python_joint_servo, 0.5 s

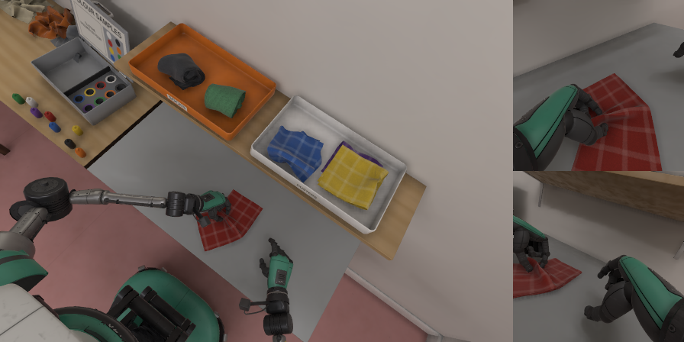R joints 6 64 -27 118 22 -10 53, 495 -176 63, 37 48 -80, 84 19 51, 39, tips 15 9 124, 15 84 126, 6 44 75, -10 40 66, -22 39 59. L joints 52 40 -67 104 34 -50 67, 515 17 14, -5 -41 -91, -99 11 1, 8, tips 16 -31 124, 16 -64 125, 6 -43 69, -10 -41 61, -22 -40 55. Torso joints 221. Base. Camera 322 -132 978, 38 15 -91, 58 -81 11
right.servo_j([0.113, 1.121, -0.469, 2.064, 0.385, -0.180, 0.927])
right.gripper.move(0.039)
right.move_thumb(0.015, 0.009, 0.124)
right.move_index(0.015, 0.084, 0.126)
right.move_middle(0.006, 0.044, 0.075)
right.move_ring(-0.010, 0.040, 0.066)
right.move_little(-0.022, 0.039, 0.059)
left.servo_j([0.910, 0.690, -1.175, 1.822, 0.602, -0.876, 1.176])
left.gripper.move(0.008)
left.move_thumb(0.016, -0.031, 0.124)
left.move_index(0.016, -0.064, 0.125)
left.move_middle(0.006, -0.043, 0.069)
left.move_ring(-0.010, -0.041, 0.061)
left.move_little(-0.022, -0.040, 0.055)
torso.move(0.221)
base.move(0.000, 0.000, 0.000)

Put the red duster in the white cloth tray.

right.servo_j([0.250, 0.989, -0.555, 2.101, 0.445, -0.492, 0.958])
right.gripper.move(0.040)
right.move_ring(-0.010, 0.040, 0.067)
right.move_little(-0.021, 0.040, 0.058)
left.servo_j([0.909, 0.690, -1.176, 1.819, 0.600, -0.874, 1.176])
left.gripper.move(0.009)
left.move_thumb(0.015, -0.030, 0.124)
left.move_index(0.015, -0.063, 0.125)
left.move_middle(0.006, -0.043, 0.072)
left.move_ring(-0.010, -0.041, 0.064)
left.move_little(-0.021, -0.039, 0.058)
